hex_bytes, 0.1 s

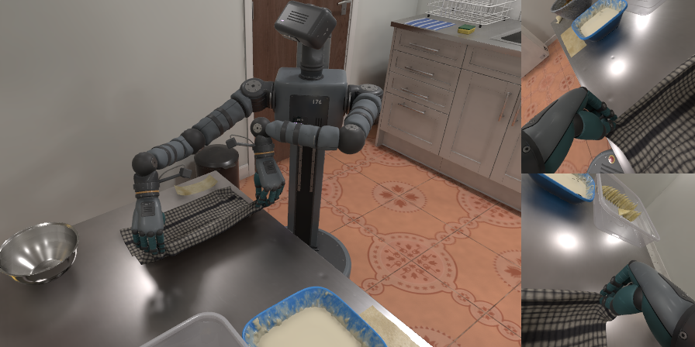R -268 753 801, 0 100 0, 17 0 -99, 0, tips 15 38 125, 21 51 126, 5 51 126, -12 47 122, -28 50 109. L -7 752 995, -20 98 7, -46 -16 87, 0, tips 15 -42 125, 24 -52 126, 4 -51 126, -13 -47 122, -28 -49 109. Camera 832, 0 55 84, 100 1 0

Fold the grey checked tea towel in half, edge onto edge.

7C679E6FF7F97FA811FFF80780E7FF80080080080080080080080080080080080084F8A272777C87284BFFF8077EF7F680180E7F4800800800800800800800800800
